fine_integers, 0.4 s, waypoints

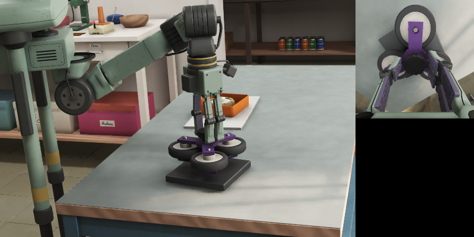R 553 -431 109, 0 0 -100, 45 -89 0, 49. Base. Camera 426 -1685 543, 5 95 -30, 99 -7 -7
55282,-43057,10858,30532,7330,-25,4896,0,0,0

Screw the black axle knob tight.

55275,-43058,10848,30539,7306,-25,2662,0,2,0
